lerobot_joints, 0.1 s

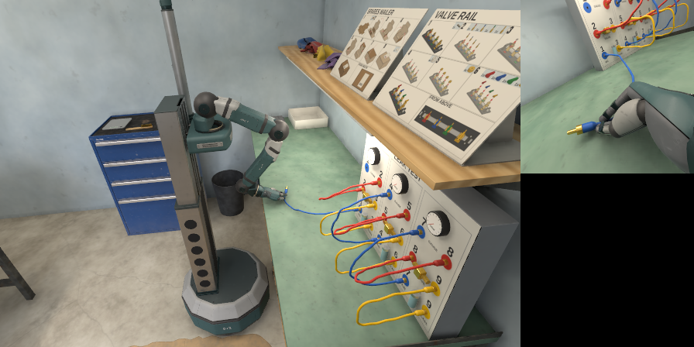R joints 9 107 112 -106 73, 400 -15 14, 75 47 -48, 52 -85 -2, 0, tips 13 33 126, 17 50 125, 6 45 63. Torso joints 873. Base. Camera 190 -1246 909, 6 85 -52, 99 -10 -6
{"j1.pos": 8.8, "j2.pos": 106.8, "j3.pos": 111.8, "j4.pos": -105.6, "j5.pos": 72.7, "grip.pos": 0, "thumb_x.pos": 13.1, "thumb_y.pos": 32.9, "thumb_z.pos": 125.8, "index_x.pos": 16.8, "index_y.pos": 50.0, "index_z.pos": 125.2, "middle_x.pos": 6.4, "middle_y.pos": 44.9, "middle_z.pos": 62.7, "t1.pos": 872.8, "forward.pos": 0.0, "left.pos": 0.0, "turn_left.pos": 0.0}

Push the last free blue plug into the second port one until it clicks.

{"j1.pos": 9.3, "j2.pos": 104.2, "j3.pos": 115.0, "j4.pos": -105.8, "j5.pos": 72.7, "grip.pos": 0, "thumb_x.pos": 19.2, "thumb_y.pos": 71.9, "thumb_z.pos": 107.8, "index_x.pos": 23.8, "index_y.pos": 18.0, "index_z.pos": 106.2, "middle_x.pos": 6.4, "middle_y.pos": 44.9, "middle_z.pos": 63.7, "t1.pos": 872.6, "forward.pos": 0.0, "left.pos": -0.1, "turn_left.pos": 0.0}
